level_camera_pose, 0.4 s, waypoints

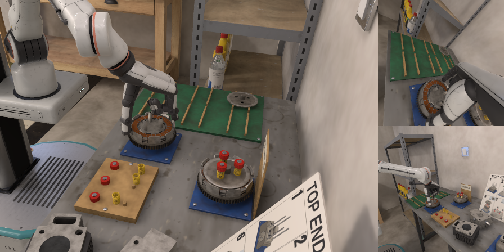R -73 495 753, 2 100 -4, 85 0 53, 86, tips 21 -7 177, 21 139 178, 9 62 105, -14 57 93, -30 55 85. Camera 1374, 3 56 83, 100 -5 0
R482624438502600496585500553086t500500500i500500500m500500500r500500500l500500500

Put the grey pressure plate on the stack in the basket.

R488607443502600496585500552083t500502500i500498501l501500499
